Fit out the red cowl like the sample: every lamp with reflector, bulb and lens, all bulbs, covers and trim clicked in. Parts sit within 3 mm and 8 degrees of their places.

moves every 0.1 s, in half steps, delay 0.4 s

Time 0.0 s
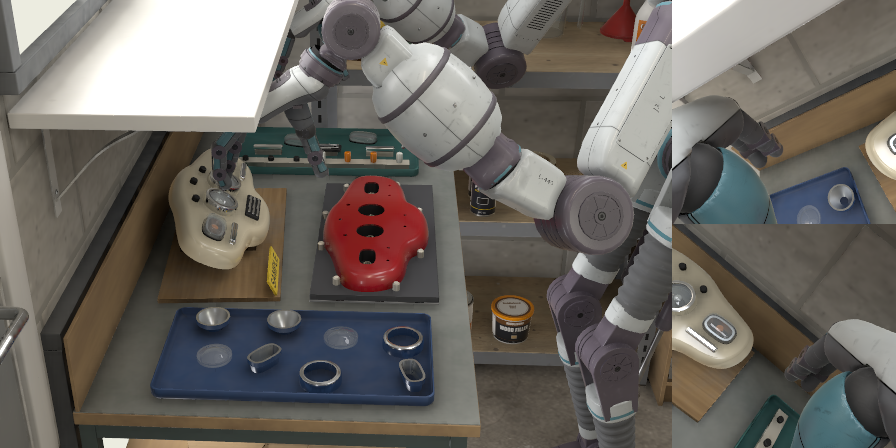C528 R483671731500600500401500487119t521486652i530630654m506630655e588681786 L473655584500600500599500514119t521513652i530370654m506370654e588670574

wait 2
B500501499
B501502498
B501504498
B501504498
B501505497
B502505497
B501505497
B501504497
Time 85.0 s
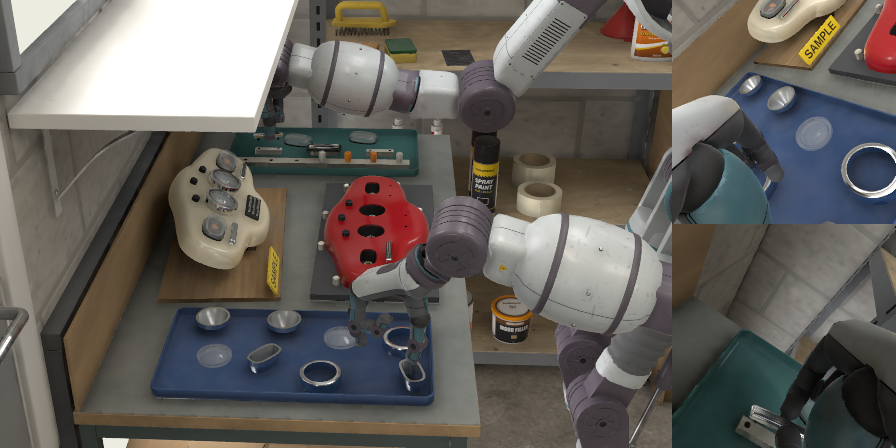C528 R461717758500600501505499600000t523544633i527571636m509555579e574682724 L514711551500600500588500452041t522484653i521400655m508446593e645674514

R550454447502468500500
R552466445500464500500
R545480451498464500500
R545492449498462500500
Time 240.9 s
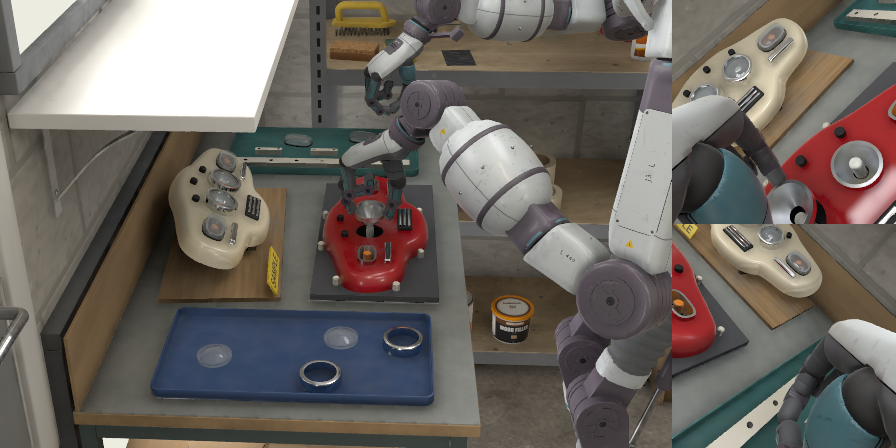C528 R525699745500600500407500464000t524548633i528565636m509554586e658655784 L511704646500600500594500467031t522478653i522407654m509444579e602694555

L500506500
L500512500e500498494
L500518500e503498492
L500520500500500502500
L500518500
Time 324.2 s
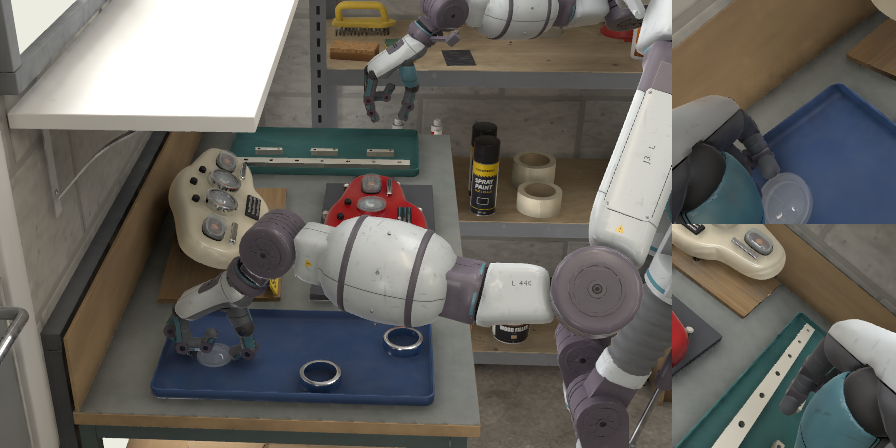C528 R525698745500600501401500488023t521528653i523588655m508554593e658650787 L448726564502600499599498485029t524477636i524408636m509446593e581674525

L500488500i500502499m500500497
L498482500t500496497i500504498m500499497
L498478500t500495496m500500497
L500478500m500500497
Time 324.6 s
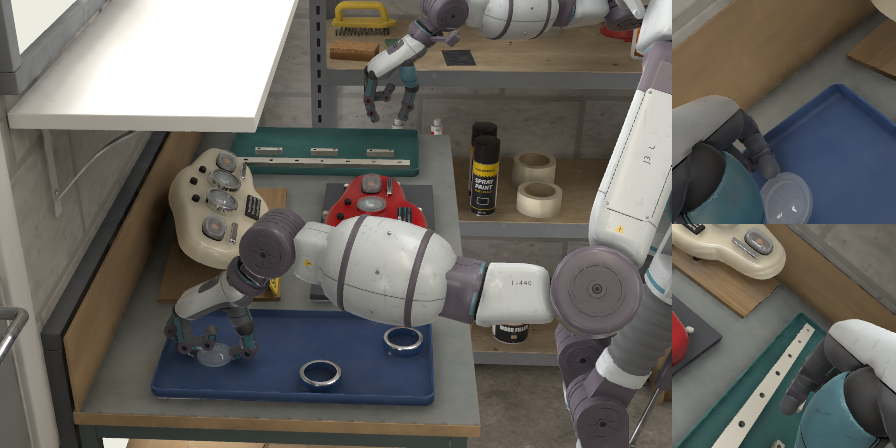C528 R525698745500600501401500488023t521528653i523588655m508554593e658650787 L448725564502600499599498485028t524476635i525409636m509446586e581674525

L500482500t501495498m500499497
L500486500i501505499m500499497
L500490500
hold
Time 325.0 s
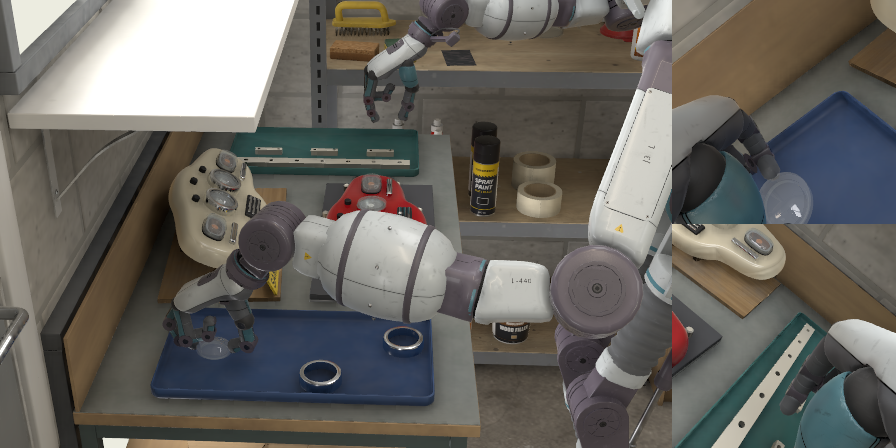C528 R525698745500600501401500488023t521528653i523588655m508554593e658650787 L448722564502600499599498485028t524475634i525409635m509445583e581673524

hold
hold
L512486507
L525472516498502500500
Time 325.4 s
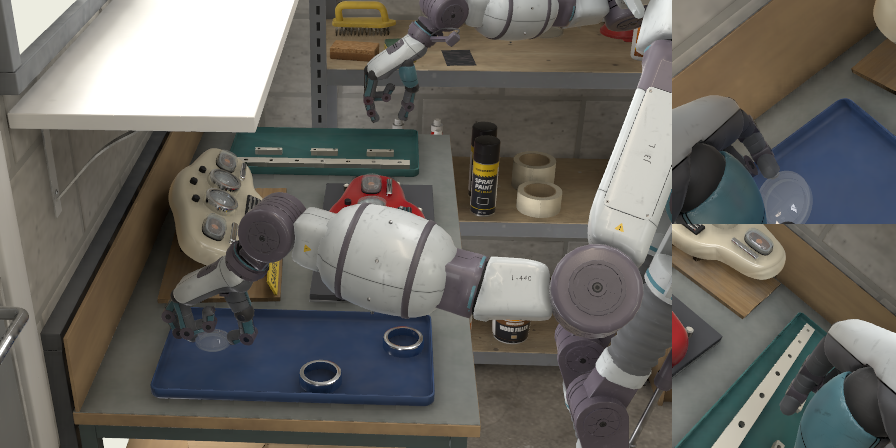C528 R525698745500600501401500488023t521528653i523588655m508554593e658650787 L448719564502600499599498485028t525475634i525408635m509444579e581672523

L542456531498502498500
L557450548500504496500
L566456564500506496500
L567470577498506496500
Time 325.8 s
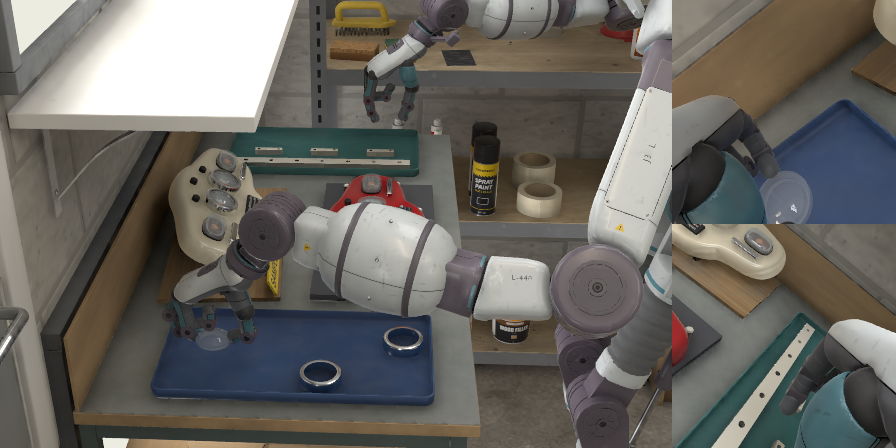C528 R525698745500600501401500488023t521528653i523588655m508554593e658650787 L449717565502600499599498484028t525475634i525408635m509444579e582672522

L566488587498506496500
L564496590
L564500590500504496500
L564500590500506496500
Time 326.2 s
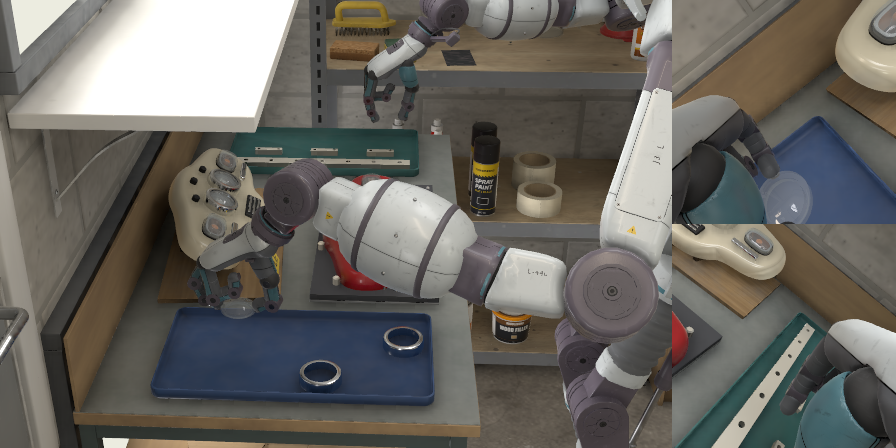C528 R525698745500600501401500488023t521528653i523588655m508554593e658650787 L461708575503600498598496481028t525475634i525408635m509445579e587674521

L564498590500506496500
L564500590498506496500
L564500590498506496500
L562500588
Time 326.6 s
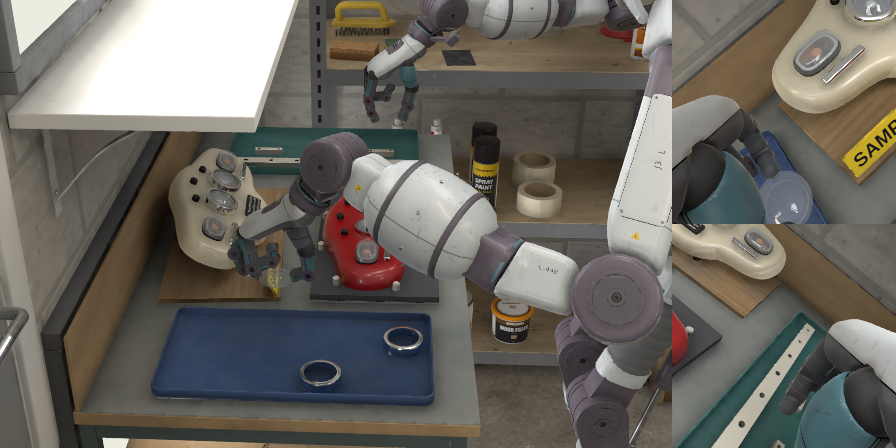C528 R525698745500600501401500488023t521528653i523588655m508554593e658650787 L473707591505600497598495479028t525475634i525408635m509445579e589677525

L562500590500504496500
L562500590500506496500
L562498590500506496500
L562500588498506498500
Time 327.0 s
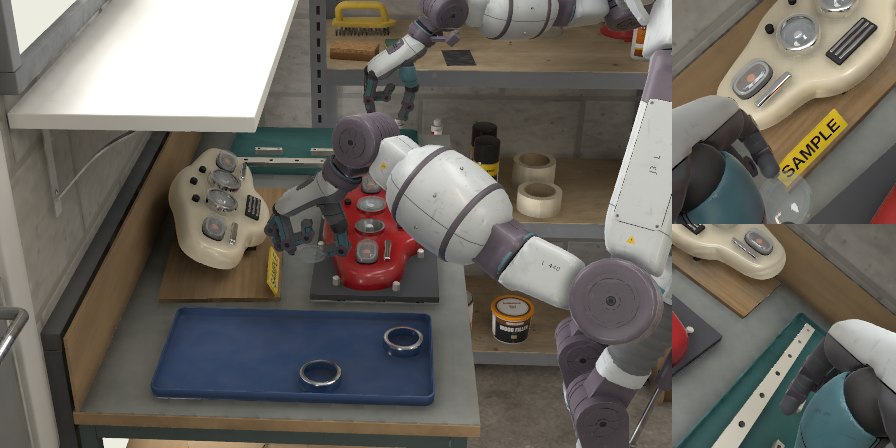C528 R525698745500600501401500488023t521528653i523588655m508554593e658650787 L489707613507600496596492474028t525475634i525408635m509445579e592684535

L558510586498504498500e505520550
L551520580500504496500
L534524558500504496500
L518524535
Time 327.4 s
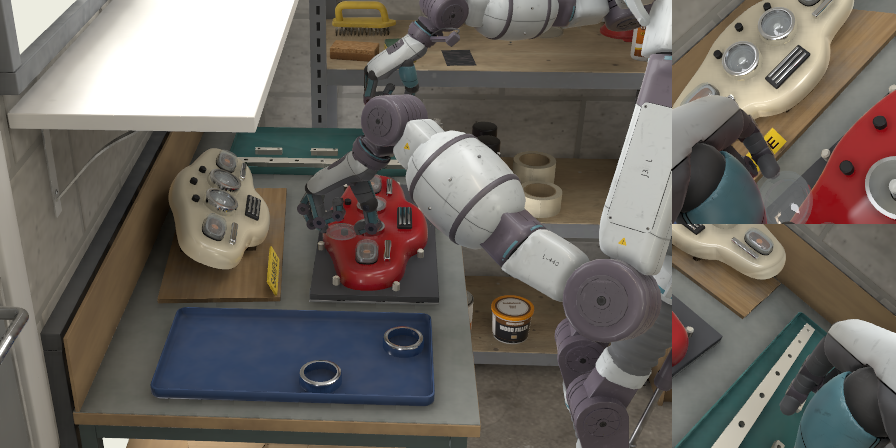C528 R525698745500600501401500488023t521528653i523588655m508554593e658650787 L500707629508600496595491471028t525475634i525408635m509445579e593688543

L507516514
hold
hold
hold
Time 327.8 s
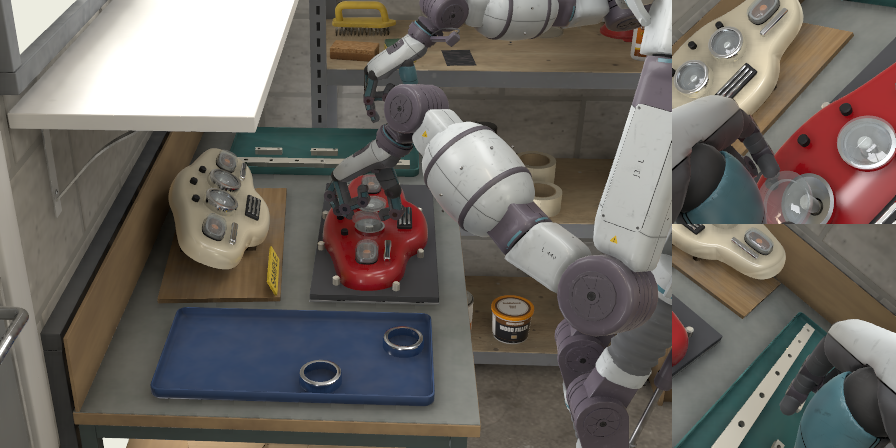C528 R525698745500600501401500488023t521528653i523588655m508554593e658650787 L510710645510599495594489469028t525475634i525408635m509445579e595692553

L498502500
L498504500502502502500
L500506500
L500508500500500500500
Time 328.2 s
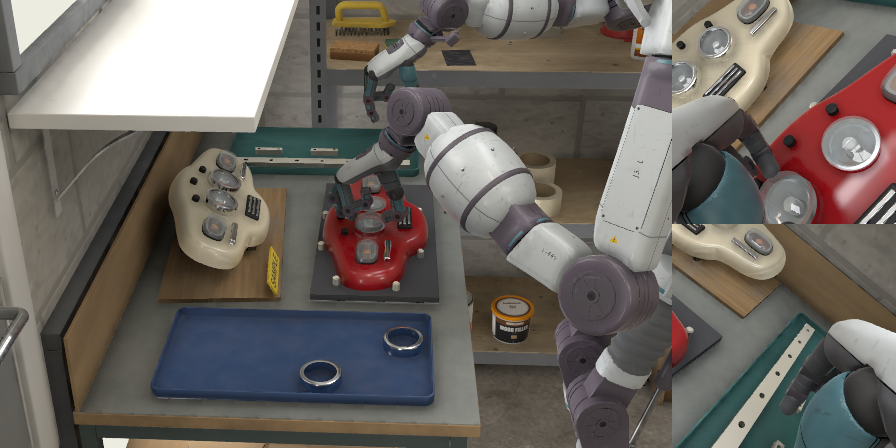C528 R525698745500600501401500488023t521528653i523588655m508554593e658650787 L511712647510599495594489468028t525475634i525408635m509445579e595693554

L500510500
L500510500
L500506500
hold
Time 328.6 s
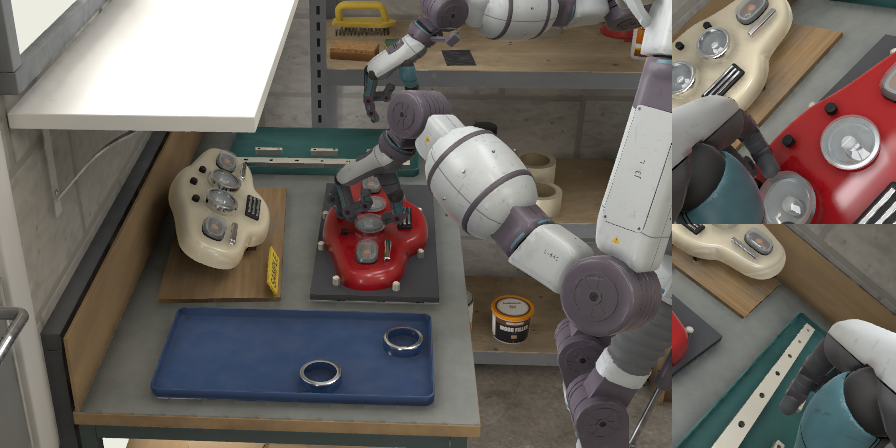C528 R525698745500600501401500488023t521528653i523588655m508554593e658650787 L511713647509599495594490467028t525475634i525408635m509445579e596692553

hold
Lt500498499i500503499
L500498500t500501500i500501500
L500496500i500499501
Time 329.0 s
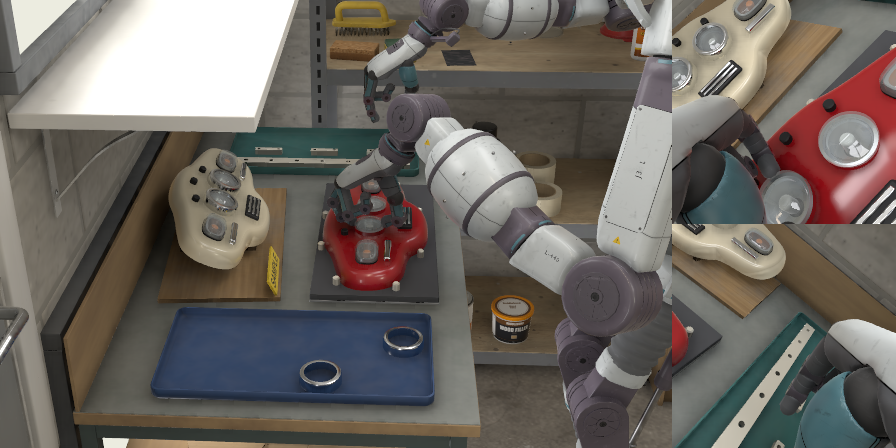C528 R525698745500600501401500488023t521528653i523588655m508554593e658650787 L511714647510599495594489468028t525475634i525408635m509445579e597693553

L500492500t500501500i500499502
L500482500t500501500i500499503
L500472502500500502500t500502501i499499503
L500472502505500512500t499503503i499498502m500501506
L502478502509500521500t499502503i499499501m500500507
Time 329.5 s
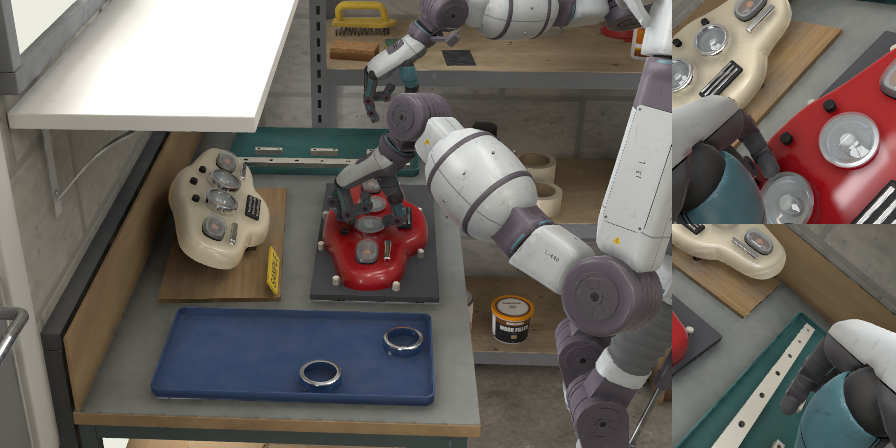C528 R525698745500600501401500488023t521528653i523588655m508554593e658650787 L511714647510599495594489468030t525476634i525407635m509445579e597693554

L504488500507500516500m500500507
Lm500500507
Lm500501506
Lm500500505
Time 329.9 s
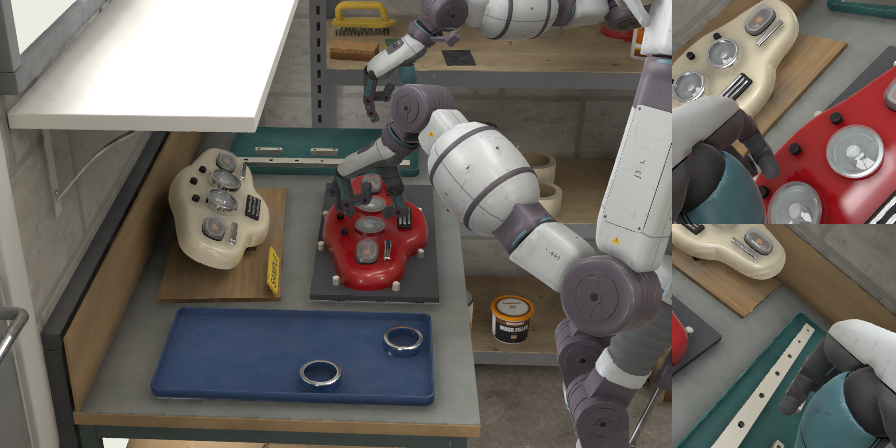C528 R525698745500600501401500488023t521528653i523588655m508554593e658650787 L511709647504600498595495468033t524479636i524405639m509445582e596692553

hold
Lm500500501
L502498498500504500500t500496496i501503496
L502498498500510500500t500494496i501505496
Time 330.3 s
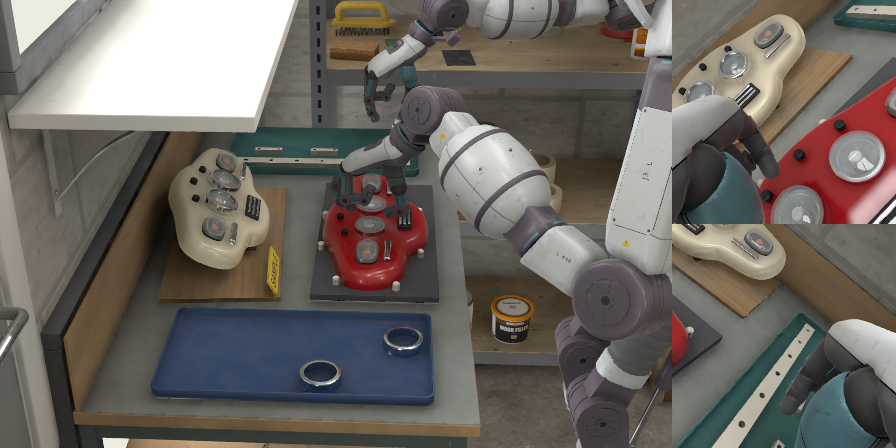C528 R525698745500600501401500488023t521528653i523588655m508554593e659650787 L511708647499600500595501468033t524479637i524405639m509446591e600693551

L502498498500518500500
L506500498500528500500i500504499
L508500499500534500500i500505500
L510498499502536498500t500499500i500505500
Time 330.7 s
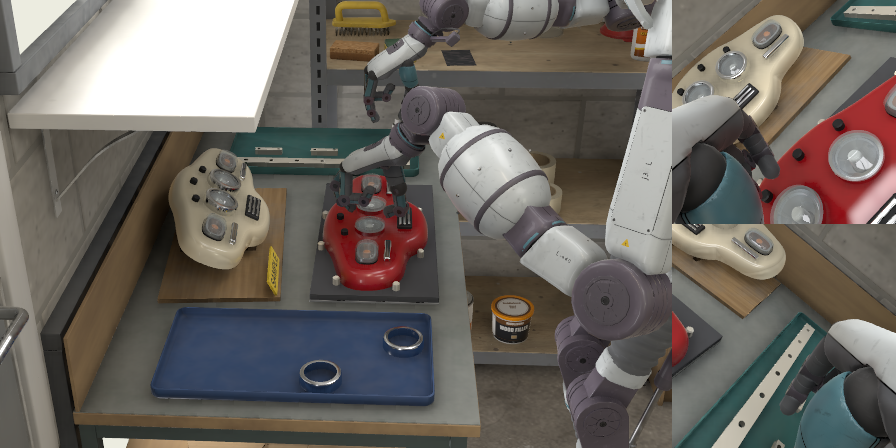C528 R525698745500600501401500488023t521528653i523588655m508554593e658650787 L511708647499600499594501465028t524476634i524408636m509446593e599692550

L508498497502538498500t500496500i500505500
L508498497502538498500t500495500i500505500
L508500499502538498500i501505500
L508500499502538500500t500497500i500505500
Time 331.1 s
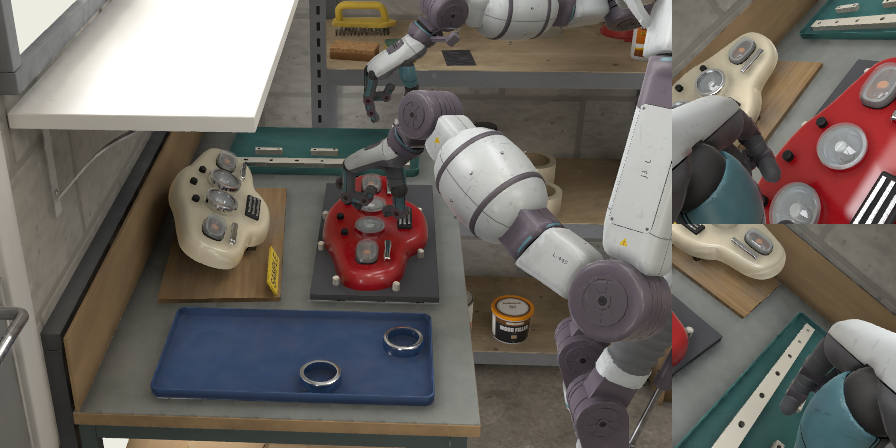C528 R525698745500600501401500488023t521528653i523588655m508554593e658650787 L513707647499600499583501445023t524473633i525414635m509446593e595688542

L508500499500538500500t500497500i500505500
L510498499500538498500t500497500i500505500
L510500499500538498500t500496500i500505500
L508502499502538498500t500496500i501505500
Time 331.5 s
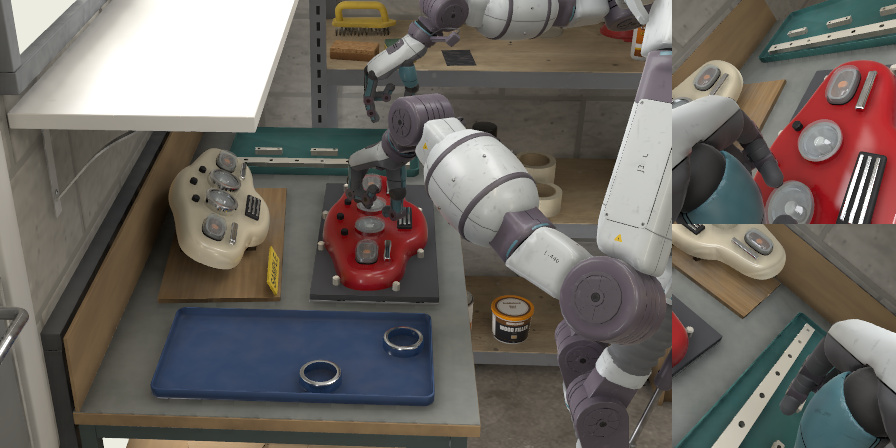C528 R525698745500600501401500488023t521528653i523588655m508554593e658650787 L514707647499600500568501426016t524468633i526419635m509446593e591683535

L508502499502538498500t500496500i501505500
L508502499500538498500t500496500i501505500
L506502498500538500500t500496500i500505500
L508504499500538498500t500496500i500505500
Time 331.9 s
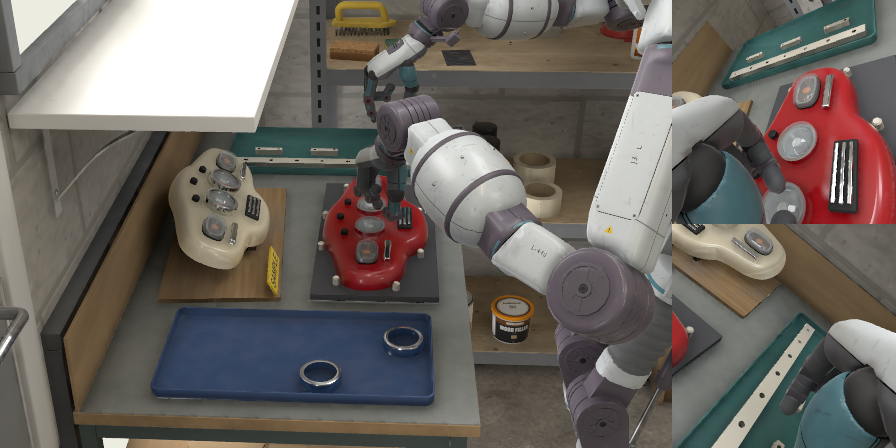C528 R525698745500600501401500488023t521528653i523588655m508554593e658650787 L516707646499600500545500411008t524464633i527425635m509446593e585677528

L508504499500536498500t500495500i500504500
L506504498500536498500t500495500
L506506498500538500500t500495500
L504506498500538500500t500495500
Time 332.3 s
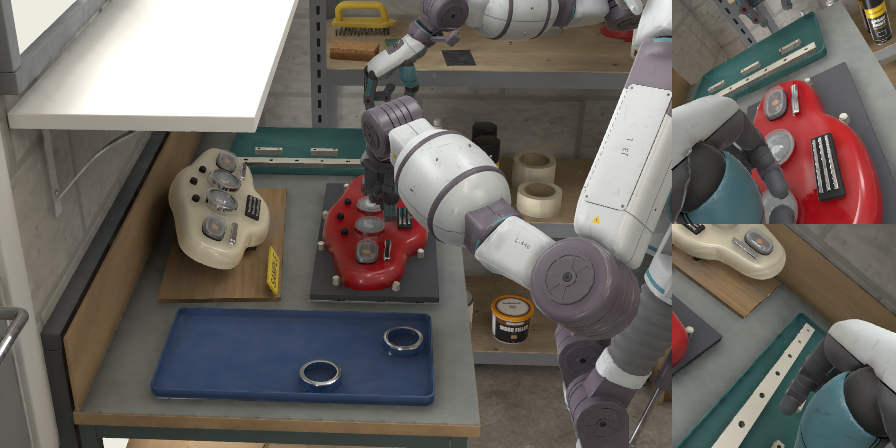C528 R525698745500600501401500488023t521528653i523588655m508554593e658650787 L518708646498600500519500402000t524459634i527432636m509446593e578672525

L506506500500536498500t500495500
L504506500500536498500t500499499
L504506500500530498500t501498498i501503498m500500498
L504504500500522500500m500500496
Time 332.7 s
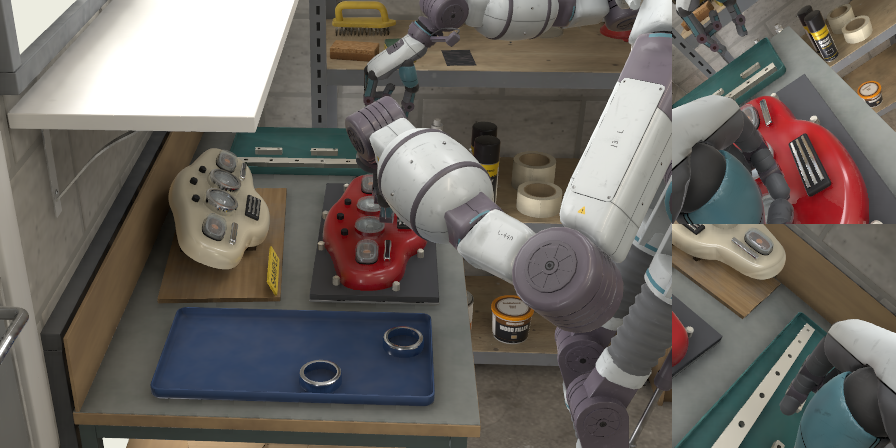C528 R525698745500600501401500488023t521528653i523588655m508554593e658650787 L520709646499600500492500400000t524454634i528435636m509446593e572668524

L502502500500514500500
Lt500498499i500502499m500500496
Lm500500497
hold
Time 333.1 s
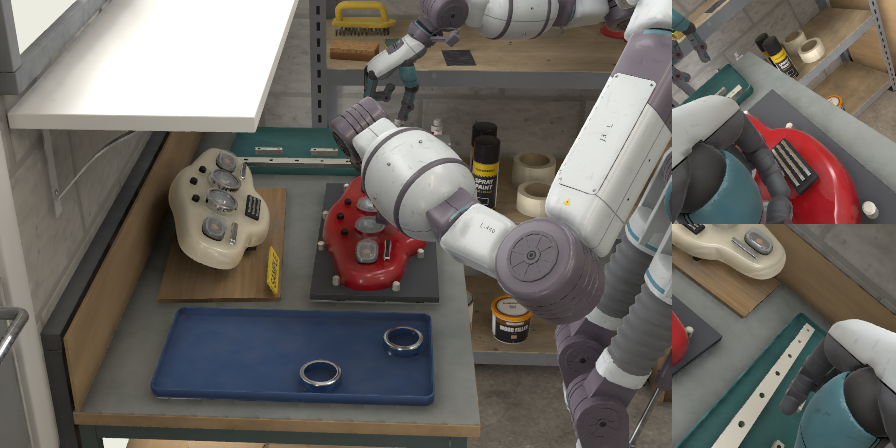C528 R525698745500600501401500488023t521528653i523588655m508554593e658650787 L520710646499600501469500405000t524452633i528435635m509446591e566666526

Lm500500499
Lm500500499
Lt500499499
L502504500
L502510500i500501499
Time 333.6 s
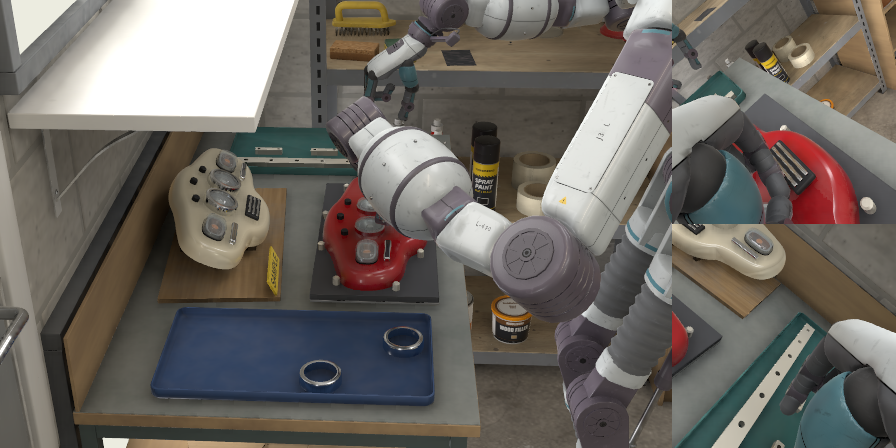C528 R525698745500600501401500488023t521528653i523588655m508554593e658650787 L521710646499600501465500406000t524452633i528435635m509446586e565666527

L500516500i500501500
L500518502
L500516502498498500500
L498516500
L494512502500500500500
L490506503
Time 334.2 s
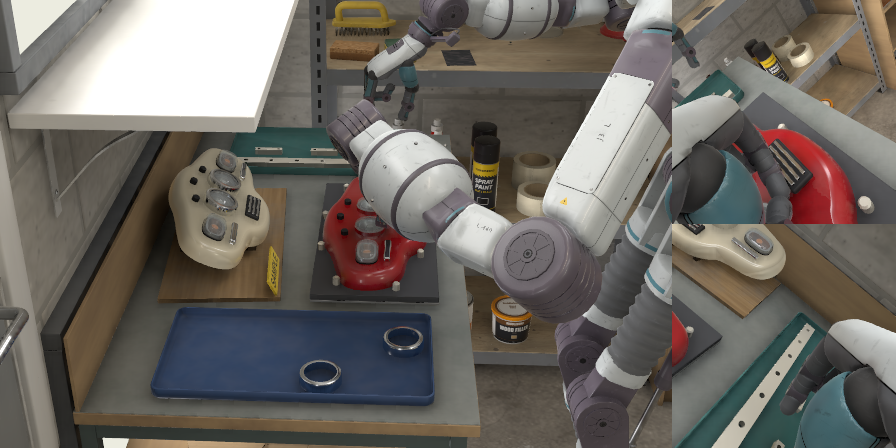C528 R525698745500600501401500488023t521528653i523588655m508554593e658650787 L521712646499600501465500406000t524452633i528435635m509446586e565666527

L490500503
L492500501
Lt500497499i501503499
Lt500493497i501506496m500500499
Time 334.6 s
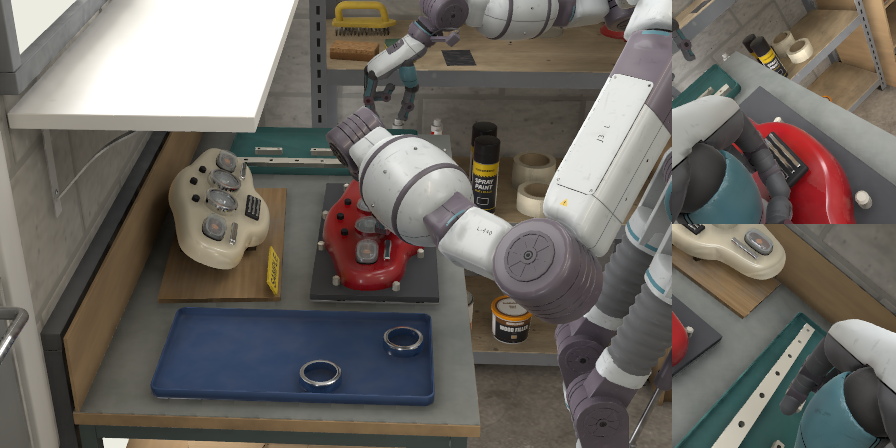C528 R525698745500600501401500488023t521528653i523588655m508554593e658650787 L520715646500600500466500406000t524452633i528435635m509446586e566667528

Lt501490495i502509494m500500497
L502500500t500495497i501505497m500500496
L506496498t499500500i501500500m500500496
L506484496t499501500i500499501m500499497
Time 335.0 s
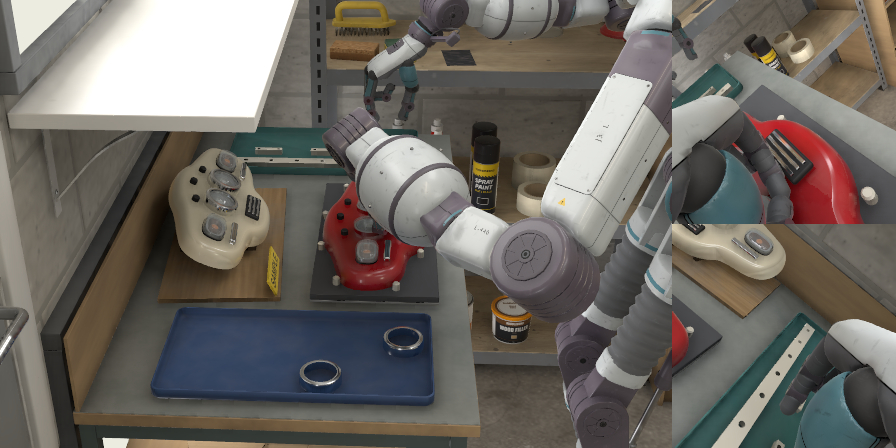C528 R525698745500600501401500488023t521528653i523588655m508554593e658650787 L519715646499600500465500406000t525452633i528436635m509446586e565667529

L504468496i500499500m500499500
L500464498500494500500m500500503
L498474498500482500500t500498499i500502499m500501504
L498486498500472498500t501494497i501506497
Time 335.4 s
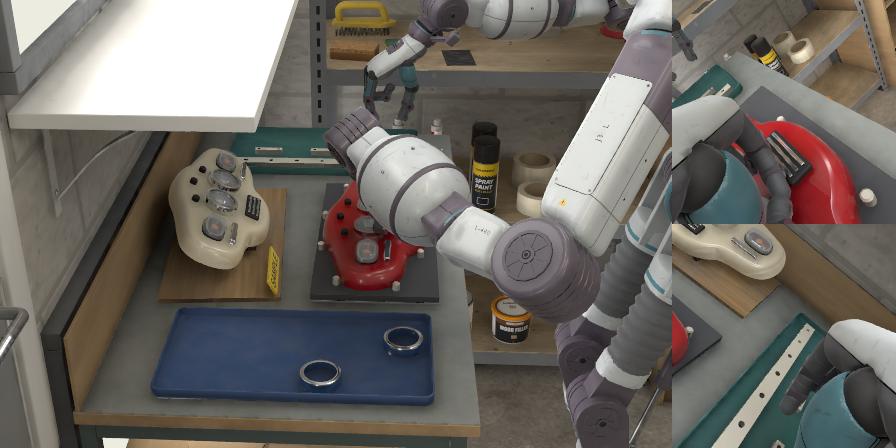C528 R525698745500600501401500488023t521528653i523588655m508554593e658650787 L520715646499600500465500406000t524452633i529435635m509445581e565667529

L498492498500464500500t501491495i501509495m500500499
L496494498500462500500t501495498i501504498m500500496
L498496496500460500500t501500500i500499500
L496498496500460500500t500501500m500499498
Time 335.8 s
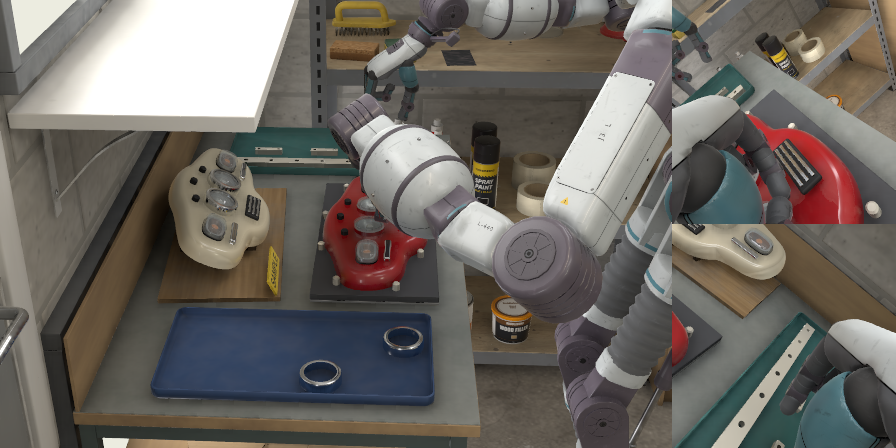C528 R525698745500600501401500488023t521528653i523588655m508554593e658650787 L520709646499600500473500404000t524452632i529435635m509446584e565666527

L496498496500460502500m500499501
L496498496500462502500m500500503
L498498496500462500500t500498499i500502499m500501504
L496498496500460500500t501494497i501506497
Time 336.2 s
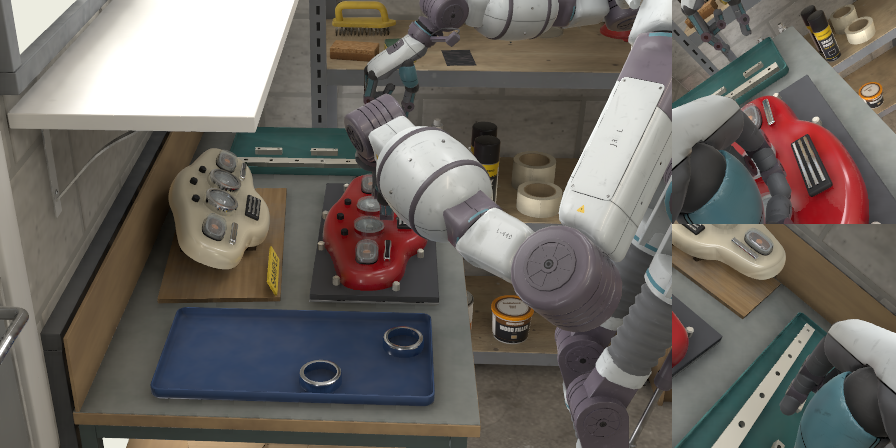C528 R525698745500600501401500488023t521528653i523588655m508554593e659650787 L519707645500600500501500400000t524452632i529435635m509446580e571667524

L496498498500460502500t501491496i501509495m500500499
L496500496500462502500t501495498i501504498m500500496
L498500496500462502500t500500501i500499500
L496500496498460502500t500501500m500499498
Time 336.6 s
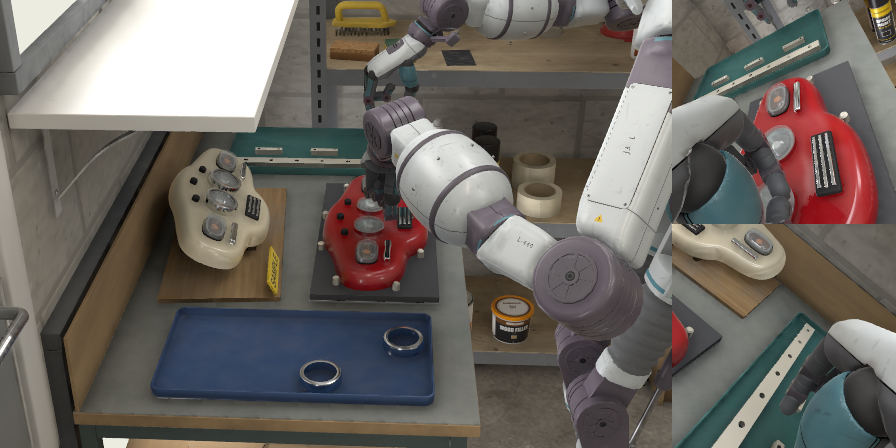C528 R525698745500600501401500488023t521528653i523588655m508554593e659650787 L518707644501600500529500404000t524452632i529435634m509446584e578671522

L496500498498460500500t500501500m500499501
L496502498500460500500m500500503
L496502496500462502500t501496498i500504498m500501504
L498502498498462502500t501492496i501507496m500500501
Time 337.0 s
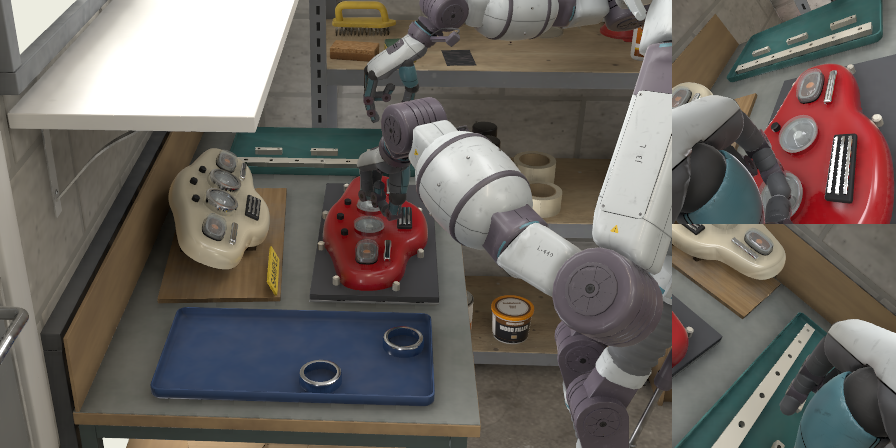C528 R525698745500600501401500488023t521528653i523588655m508554593e659650787 L517707643500600500555500417000t524452632i529435635m509446580e586675524

L496500496498460502500t502491496i502508496m500499498
L496502496498460502500t501496498i501504498m500500496
L496502498498462500500t500501501i499499501m500500496
L498502498498468500500t500502501i498498501m500500498
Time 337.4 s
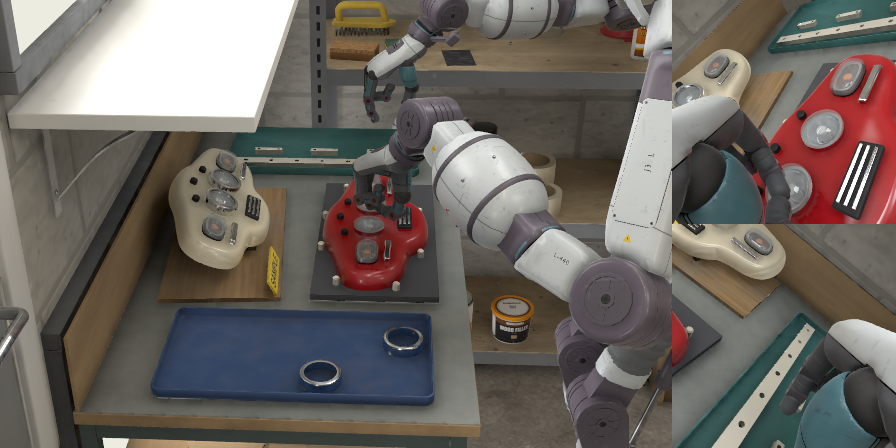C528 R525698745500600501401500488023t521528653i523588655m508554593e658650787 L516707642500600500577500436000t524452632i528436634m509446584e593681530

L498500498498478502500m500500502
L500500500498486502500m500500504
Lt501496498i501504498m500500504
L500502500t501492496i501507495m500500501
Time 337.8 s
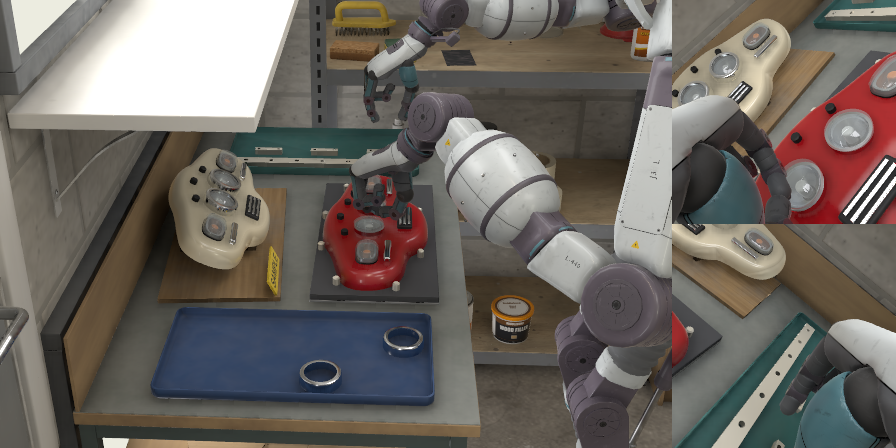C528 R525698745500600501401500488023t521528653i523588655m508554593e658650787 L515707642500600500592500460000t524452632i529435635m509445579e600688539

Lt502492496i502508495m500500498
Lt501497498i501503498m500500496
L494498500500504500500t500502501i499499501
L482496497500508500500t500503501i498498501m500499499
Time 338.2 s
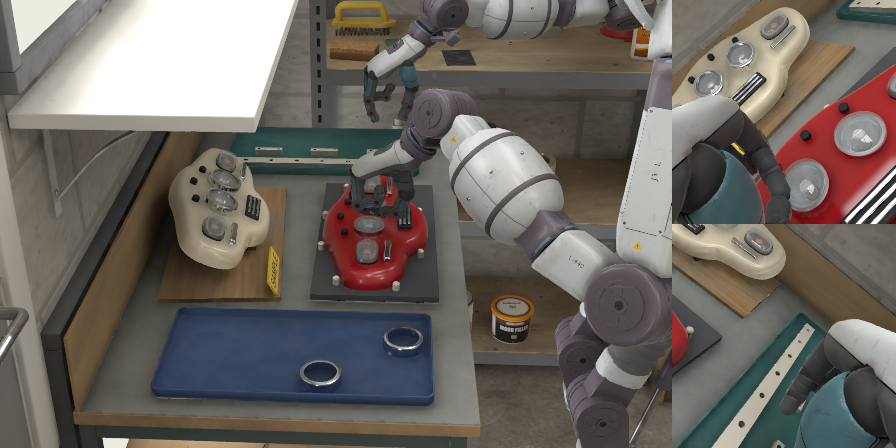C528 R525698745500600501401500488023t521528653i523588655m508554593e658650787 L515707641499600500595500468000t524451632i529436634m509445583e602690543

L468500492500516500500m500500502
L459506487500522498500m500500504
L459514485500522500500t501496499i501504498m500501504
L471518490502518500500t501492497i501508496m500500501
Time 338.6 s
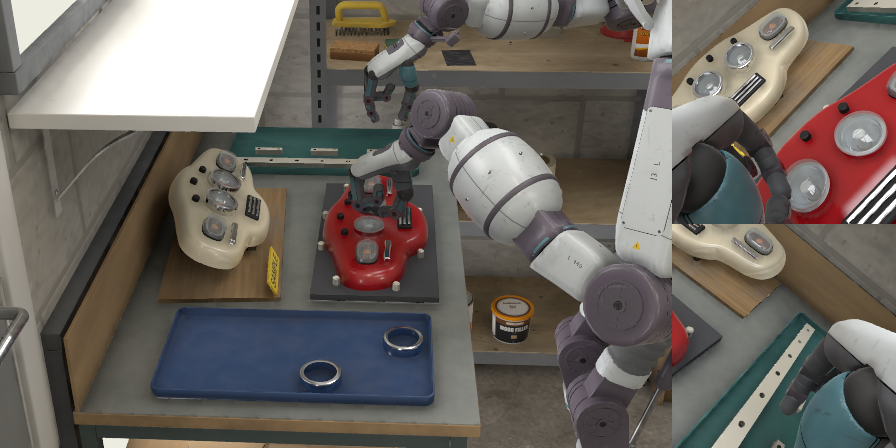C528 R525698745500600501401500488023t521528653i523588655m508554593e658650787 L514707641499600500594500466000t524452631i529435634m509445580e602690543

L484520495502512500500t501491496i501508495m500500498
L494516500t501496498i501504498m500500496
L500516500t500501501i500499501
L502516500500500500500t500502501i500498501m500499498
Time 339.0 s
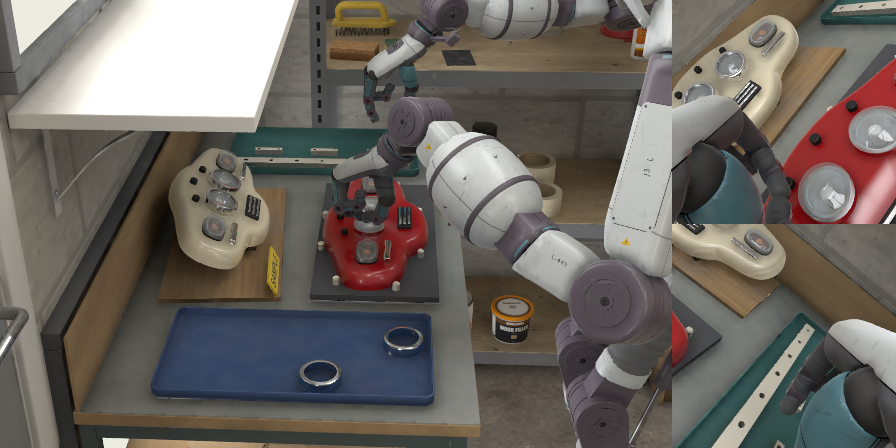C528 R525698745500600501401500488023t521528653i523588655m508554593e658650787 L507709639500600499589500453000t524452632i529436634m509445584e595686538

L502516500m500500502
L500516502m500500504
L502514504t501496498i501504498m500501504
L505506508t501492496i501507495m500500501
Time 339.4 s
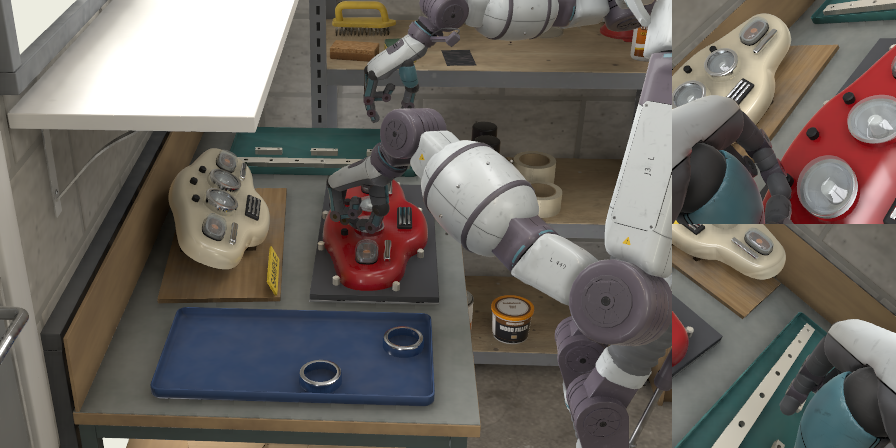C528 R525698745500600501401500488023t521528653i523588655m508554593e658650787 L505712639500600500587500450000t524452632i529435635m509445580e595685536

L505502510t501492496i501508495m500500498
Lt501497499i500503499m500500496
L502500504t500502501i499499501
Lt500503501i499498501m500499498
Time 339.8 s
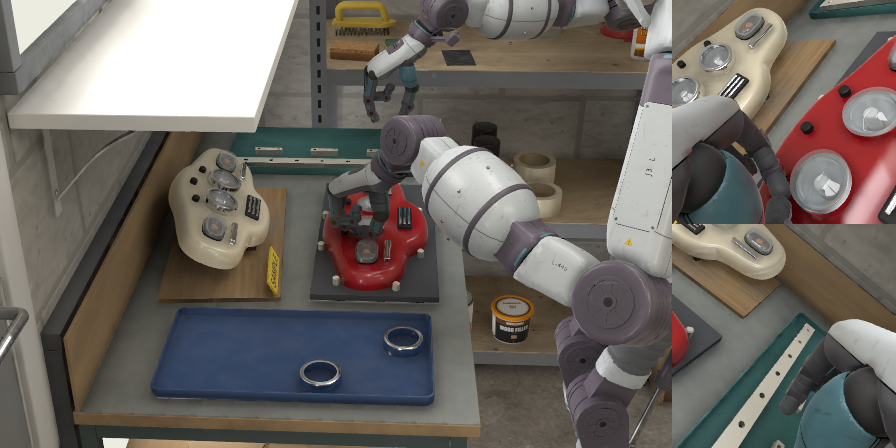C528 R525698745500600501401500488023t521528653i523588655m508554593e658650787 L506715639500600500587500450000t524451632i529435634m509445583e596686536

Lm500500502
Lm500500504
L500498498t501497499i501502499m500501504
L496494496t501493497i501505497m500500502
